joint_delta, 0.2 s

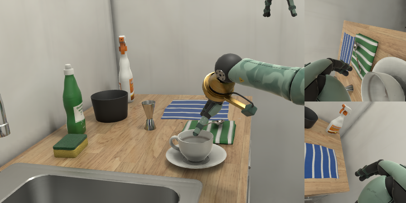R joints 151 3 76 89 115 80 -100, 346 42 1243, 0 0 -100, 100 0 0, 81, tips 13 -10 103, 18 89 104, 3 90 105. L joints 107 138 74 129 -82 -51 -74, 255 392 1011, 39 34 -86, -67 74 -1, 81, tips 13 20 99, 18 -98 99, 3 -98 101. Torso joints 772. Camera -356 827 1297, 86 -43 -29, -47 -88 -7

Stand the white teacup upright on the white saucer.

R499500499505498497504500 L497514603539540429546500t500500500i500499499m500501500 T502
